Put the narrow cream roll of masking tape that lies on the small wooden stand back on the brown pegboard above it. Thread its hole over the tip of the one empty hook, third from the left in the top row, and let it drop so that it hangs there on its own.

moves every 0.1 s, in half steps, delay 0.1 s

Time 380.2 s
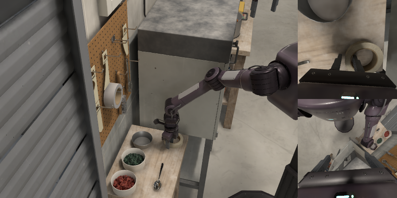C539 R621654588500600500412500452110e702622593 L527854580500600500553500585016e579731573

hold
hold
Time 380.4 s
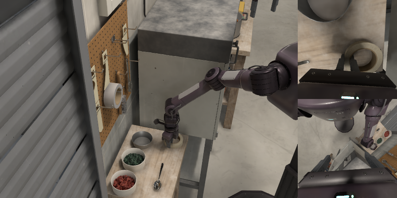C539 R622654588500600500412500452110e702622593 L527854580500600500553500585016e580730574

hold
hold
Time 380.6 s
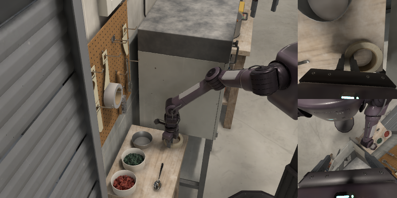C539 R622654588500600500412500452110e702622593 L527854580500600500553500585016e580730574

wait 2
L504496499
L504494499
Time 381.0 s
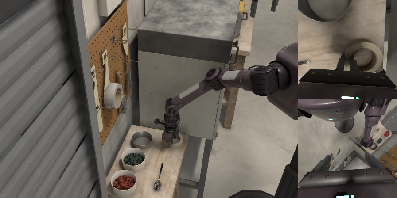C539 R622654588500600500412500452110e702622593 L527853580500600500553500585016e580730574

hold
hold
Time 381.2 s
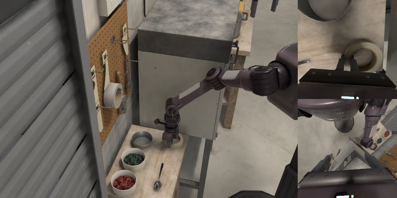C539 R622654588500600500412500452110e702622593 L527853580499600500553500585016e580730574

L501496498
L499484498
L497468497
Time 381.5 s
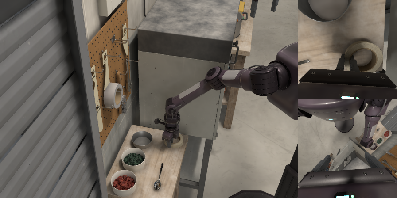C539 R622654588500600500412500452110e702622593 L527852580499600500553500585016e580729575

L491450490499502498500
L484436478499504496500
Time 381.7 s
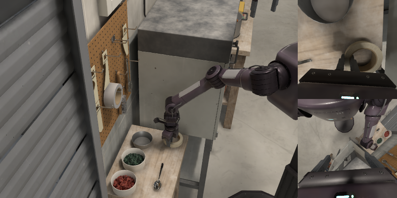C539 R621654588500600500412500452110e702622593 L526849580500600500553500585016e581726577

L478436450494510493500
L473448422487518491500
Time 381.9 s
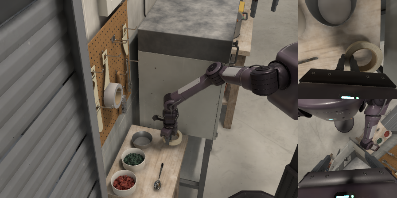C539 R622654589500600500412500452110e702622593 L523840575502600498557501582016e580723578

L473458408481524491500
L476466405479526491500
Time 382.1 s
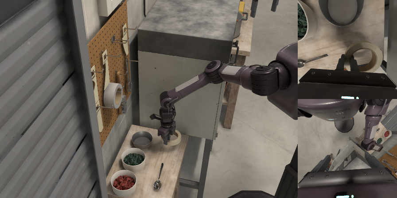C539 R622654589500600500412500452110e702622593 L520836567504600493562503579016e577724576

L478464411478526494500
L478460417476526496500
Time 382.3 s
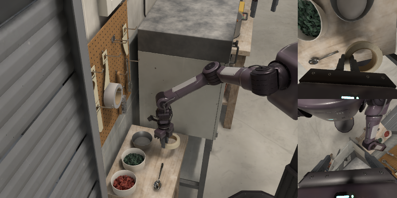C539 R621654588500600500412500452110e702622593 L517833557506599484570507571016e575725574

L477456421475526499500
L473454422473524501500
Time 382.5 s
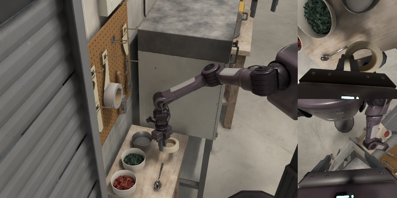C539 R621654588500600500412500452110e702622593 L514829548505596474577513563016e575726574

L470454427475524500500
L468454428475524499500
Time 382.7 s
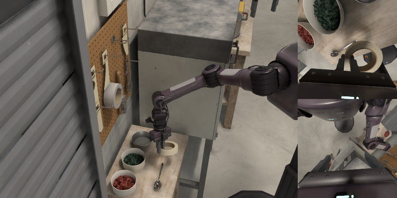C539 R622654589500600500412500452110e702622593 L511824539502593464582519554016e576727573

L467452430473526501500
L465450433473526501500
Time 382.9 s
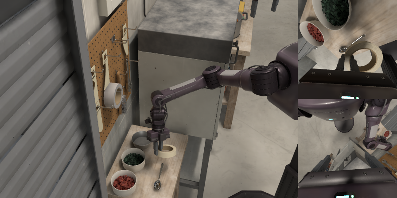C539 R621654588500600500412500452110e702622593 L506817530497588453588524540016e576729572

L469448438473524501500
L469446440474524503500
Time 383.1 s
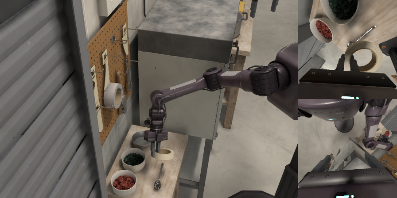C539 R621654588500600500412500452110e702622593 L503813524493584447591527532016e577731572

L469444446476524502500
L469440448476524502500
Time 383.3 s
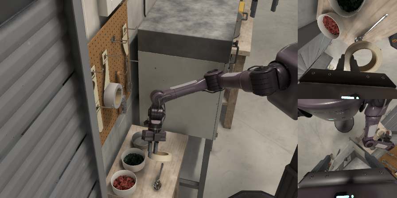C539 R622654588500600500412500452110e702622593 L498806517486577438593531517016e579733571

L470438452474524503500
L473438455474524503500
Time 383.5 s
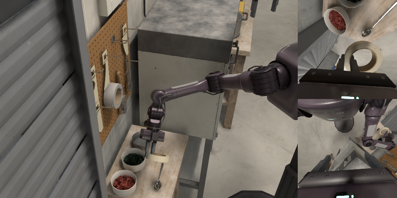C539 R622654588500600500412500452110e702622593 L495801512481573434594533509016e581735571

L475434461474526503500
L477430467476526504500
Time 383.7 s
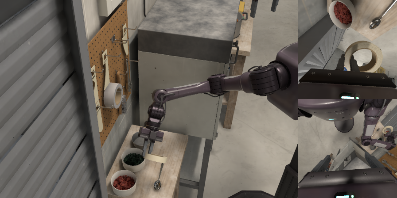C539 R622654588500600500412500452110e702622593 L491792507471564429594534493016e584738570

L479426475476526504500
L480424480476526504500
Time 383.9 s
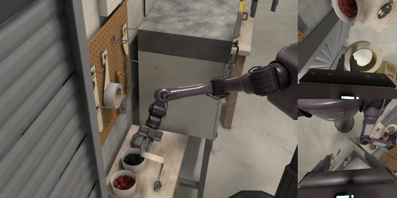C539 R622654588500600500412500452110e702622593 L488784504463557427592534480016e587741569

L481418493478528504500
L484414502479528506500
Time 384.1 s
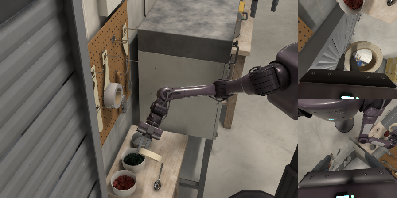C539 R622654588500600500412500452110e702622593 L486778503457552426590534471016e591744568

L487410512479528506500
L489406520481530505500e532510502
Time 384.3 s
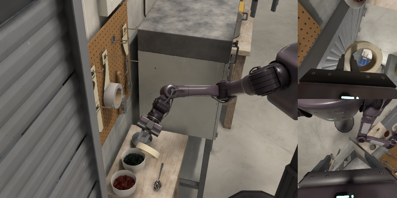C539 R622654588500600500412500452110e702622593 L484768504447545428585533458016e595746568

L493406527483530507500e532506504
L496406532481530507500
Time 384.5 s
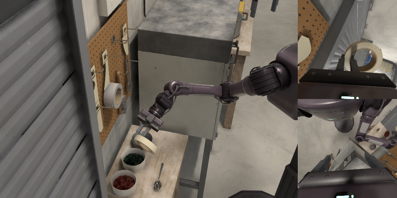C539 R622654588500600500412500452110e702622594 L483758506438539432579531447016e598747568

L498404538481530507500e525518487
L501406543483530507500e516534467
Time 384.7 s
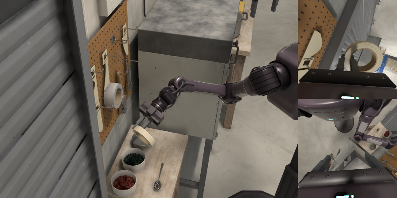C539 R622654588500600500412500452110e702622593 L482748511430532437571529436016e602749567

L505410550485532506500e512536460
L509412556486532508500e507532459
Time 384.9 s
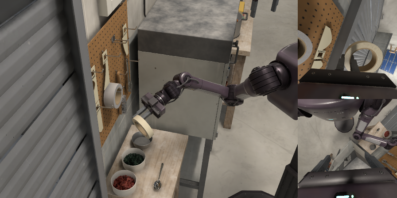C539 R622654588500600500412500452110e702622593 L482738516422527444562526426016e603753563

L514414560488532509500e503530458
L520422567488532509500e503524464
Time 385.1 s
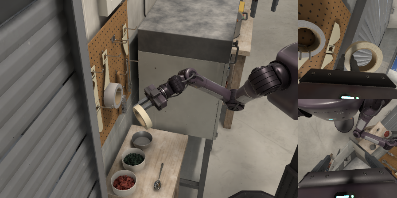C539 R622654588500600500412500452110e702622593 L483728523415522453552524418016e604756558

L524426574488532509500e507514479
L525430578488532509500e500514475
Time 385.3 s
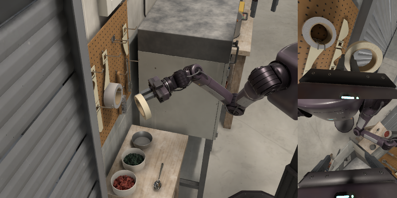C539 R622654588500600500412500452110e702622594 L485720530409517463540521411016e605758555

L524434581488532509500e497510480
L521436584490532509500e499502496
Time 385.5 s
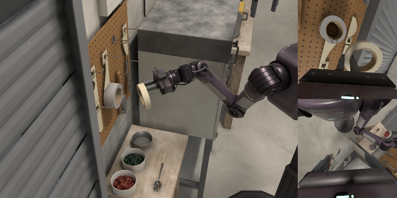C539 R622654589500600500412500452110e702622594 L488711542403511477525517405016e604759553

L517440587490534509500e498496507
L516442591490534509500e494494510
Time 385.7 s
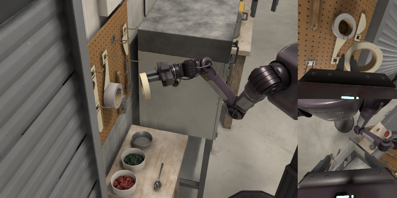C539 R622654588500600500412500452110e702622593 L490706549401509486515515402016e604759554

L512444592490532509500e487492512
L507446594490532509500e481488515
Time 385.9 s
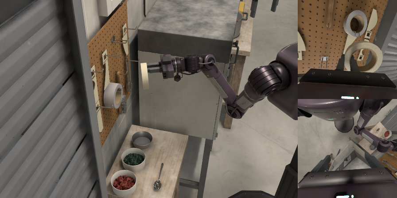C539 R622654588500600500412500452110e702622593 L491700560400505498502512401016e603758555

L503452588489530507500
L503458580491526505500
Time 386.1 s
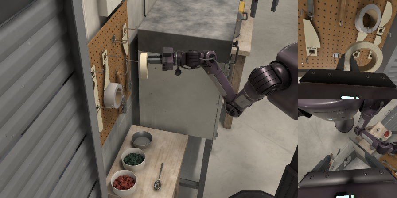C539 R622654588500600500412500452110e702622593 L491694570401502510490508401016e601756557

L503466565493522504500
L503472551493518504500
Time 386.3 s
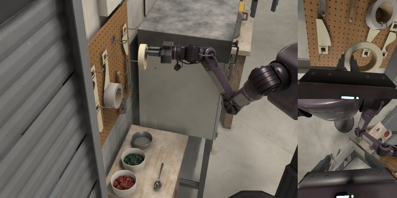C539 R622654589500600500412500452110e702622593 L491690579402502519481504402016e598754559

L504478536495512503500
L504484524497508503500
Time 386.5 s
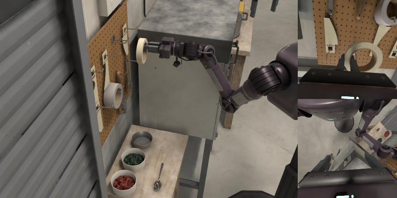C539 R622654589500600500412500452110e702622593 L491688584403501525475501403016e597753560

L505490511
hold
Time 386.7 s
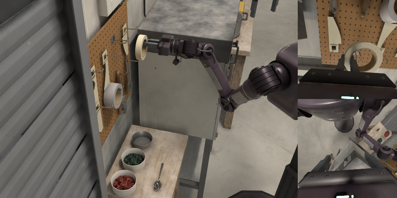C539 R622654588500600500412500452110e702622593 L491687587404500528472500404016e597753560

hold
hold
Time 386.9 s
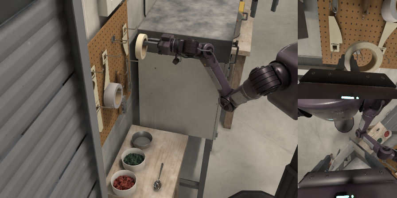C539 R622654588500600500412500452110e702622593 L491687587404500528472500404016e597753560

hold
hold
L506498498
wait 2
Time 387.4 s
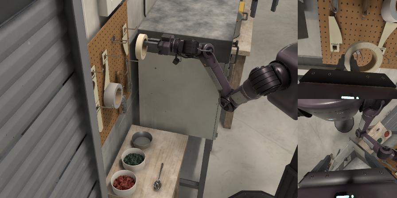C539 R622654588500600500412500452110e702622593 L491687587404500528472500404016e597753560

hold
L497486497
L486474495
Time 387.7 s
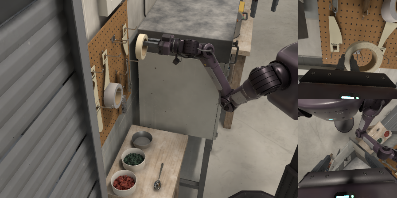C539 R622654588500600500412500452110e702622593 L491686586404500528472500404016e596752561

L470470496
L458468499
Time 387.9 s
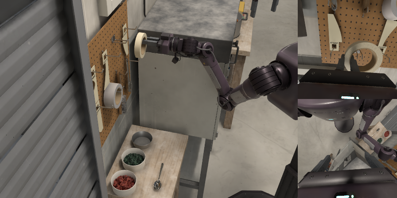C539 R622654588500600500412500452110e702622593 L488683586404500528472500404016e592750562

L456476506
L457488510
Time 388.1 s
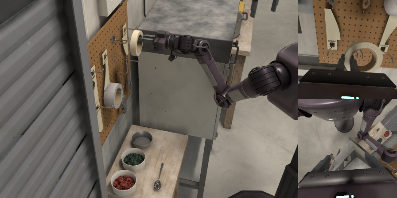C539 R622654588500600500412500452110e702622593 L483680586404500528472500404016e588747564

L461494510
L465496509
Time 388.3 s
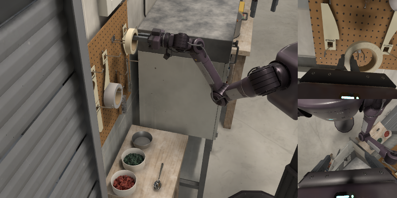C539 R621654588500600500412500452110e702622593 L477680588404501528472500404016e586745564

L469498508
L473504507
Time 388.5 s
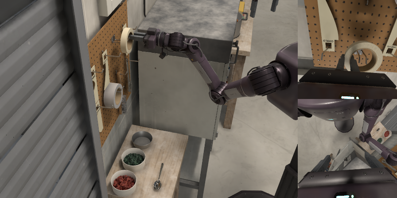C539 R622654588500600500412500452110e702622593 L473680589404500528472500404016e584744565

L480512503
L488522501
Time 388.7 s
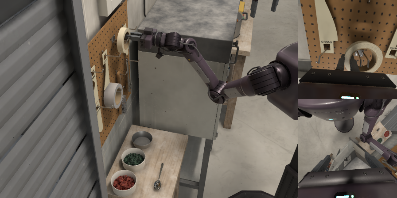C539 R622654588500600500412500452110e702622593 L470681590404500528472500404016e583744564

L496528499
L501528498
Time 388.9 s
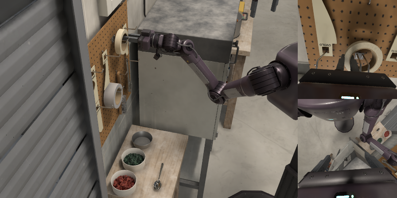C539 R622654588500600500412500452110e702622593 L468684590404500528472500404016e585745564

L503522497
L503516497
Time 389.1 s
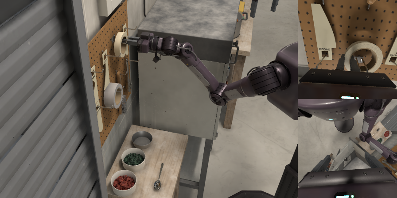C539 R622654588500600500412500452110e702622593 L468687590404500528472500404016e586747563

L503508497
hold
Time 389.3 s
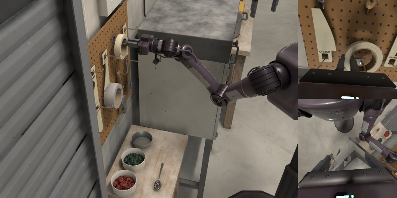C539 R622654588500600500412500452110e702622593 L468689590404500528472500404016e587748562

hold
hold
L504496499500500500528
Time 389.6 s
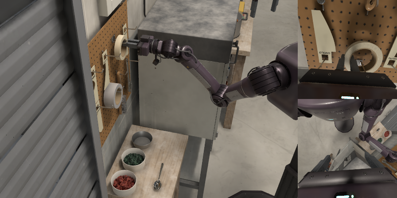C539 R622654588500600500412500452110e702622593 L468689590404501528472501404016e587748562

hold
hold
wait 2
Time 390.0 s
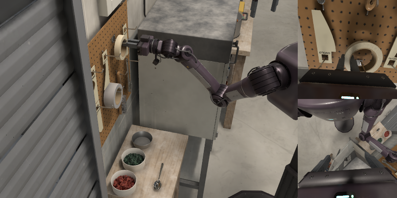C539 R622654588500600500412500452110e702622593 L468689590404500528472500404027e587748562

hold
hold
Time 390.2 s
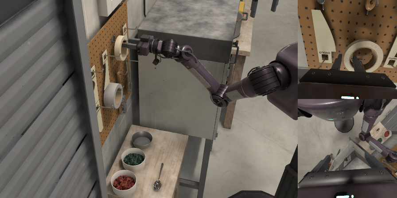C539 R622654588500600500412500452110e702622593 L468689590404500528472500404044e587747562

hold
L508498498
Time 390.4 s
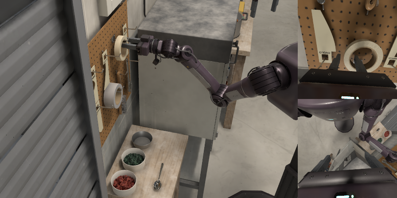C539 R622654588500600500412500452110e702622593 L468689590404500528472500404044e587748562

L517498495
L531498492
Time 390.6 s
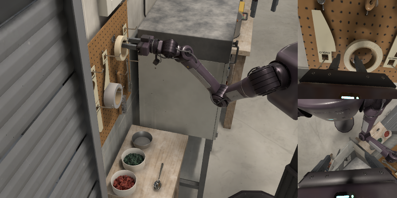C539 R621654588500600500412500452110e702622593 L469689589404500528472500404044e587748562

L542498489
L552498486
